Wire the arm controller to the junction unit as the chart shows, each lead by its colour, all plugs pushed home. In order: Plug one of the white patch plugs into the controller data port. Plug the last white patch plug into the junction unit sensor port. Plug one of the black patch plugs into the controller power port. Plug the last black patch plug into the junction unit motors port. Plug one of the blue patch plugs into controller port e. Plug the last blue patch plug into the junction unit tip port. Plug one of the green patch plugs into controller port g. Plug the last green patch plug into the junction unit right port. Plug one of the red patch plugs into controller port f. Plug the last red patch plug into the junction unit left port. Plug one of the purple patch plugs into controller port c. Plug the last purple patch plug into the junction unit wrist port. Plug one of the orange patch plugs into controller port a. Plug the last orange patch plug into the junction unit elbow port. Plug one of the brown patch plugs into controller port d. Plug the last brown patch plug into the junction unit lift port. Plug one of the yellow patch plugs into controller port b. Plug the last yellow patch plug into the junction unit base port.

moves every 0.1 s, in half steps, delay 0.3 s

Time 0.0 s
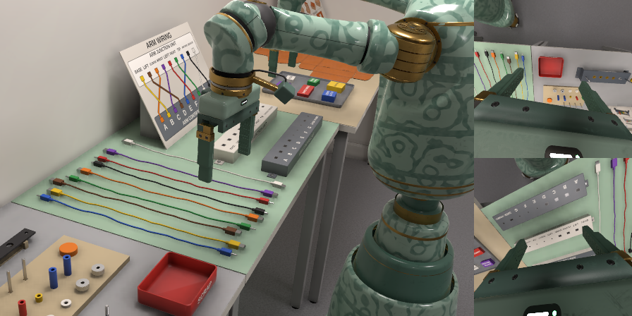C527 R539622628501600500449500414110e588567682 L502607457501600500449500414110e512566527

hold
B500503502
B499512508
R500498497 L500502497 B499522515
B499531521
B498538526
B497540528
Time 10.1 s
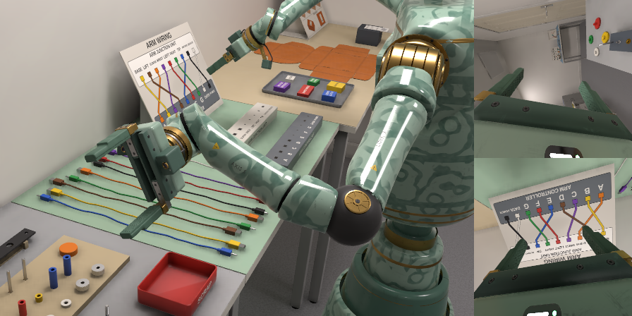C527 R493632659433570526464500407110e587557672 L464609418454512412550585485110e554612433

L510532507497506480500e506496495
L505514504
hold
hold
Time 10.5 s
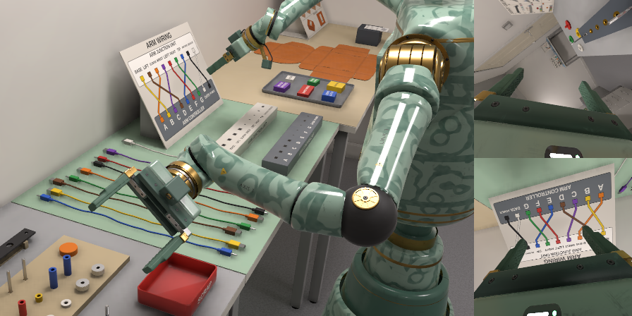C527 R494632659433570526464500407110e587557672 L467625422450520416571564473110e557610431

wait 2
L501498498
hold
L501498498
hold
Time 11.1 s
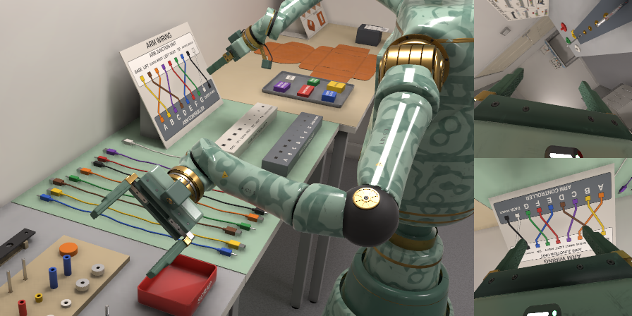C527 R494632659433570526464500407110e587557672 L467625422450521416572564473110e557610431

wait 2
L502498501
L496496505497504500500
L487492508494508498500
L479486515491512499500
L472482522488516499500
L464478528484520498500e492506507
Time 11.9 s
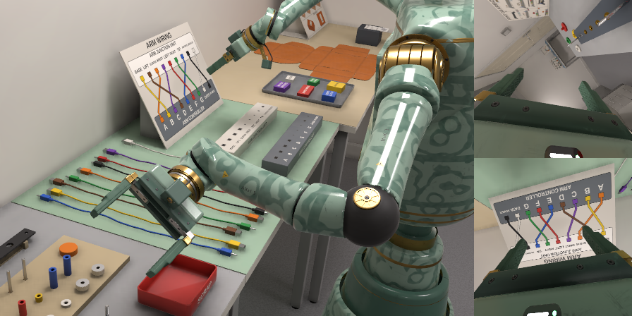C527 R494632659433570526464500407110e587557672 L466625422448520417572563470110e556610431

L457474538480526500500e491510509
L449470549477530501500e489506509
L445468561474534498500e486504509
L444464573468538499500e486504509
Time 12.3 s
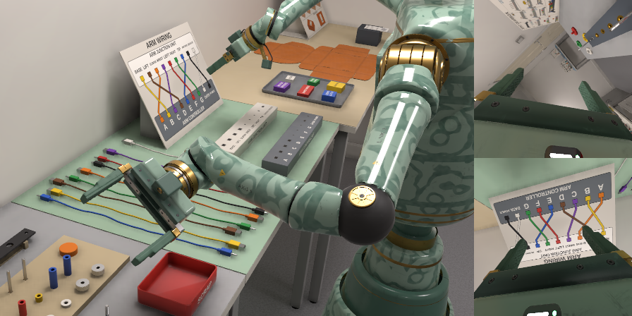C527 R494632659433570526464500407110e587557672 L459621428438512423568558454110e554611432

L443462587466544500500e485506511
L443460602463546500500e482504511
L448462615459550502500e479500512
L453464629455552504500e478498513
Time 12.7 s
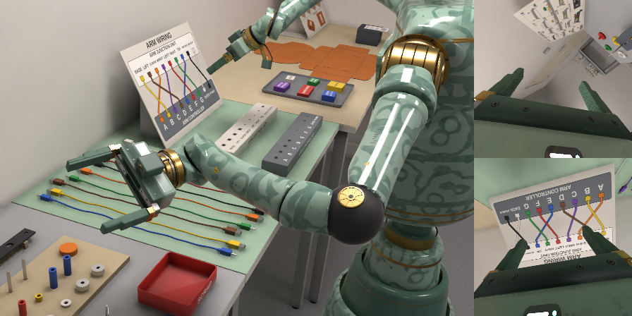C527 R494632659433570526463500407110e587557672 L446613442419498441552544427110e551613435

L461466645452556505500e477498515
L475470655451558506500e475498514
L489478663447560508500e474496516
L504488667443560510500e473492517
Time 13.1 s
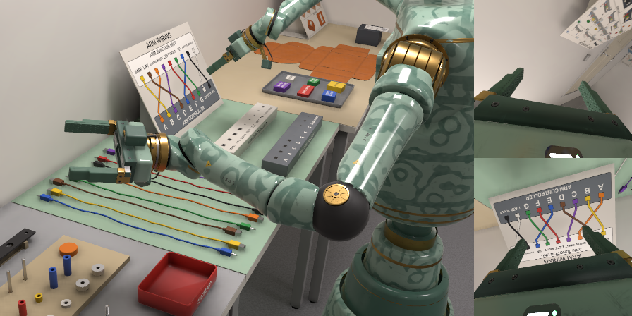C527 R494632659433570526463500407110e587557672 L435605469404483477520516403110e545613439

L520496669442562512500e471490516
L536510665439564512500e470490518
L549522657437564516500e470488518
L564532643435564517500e470486520
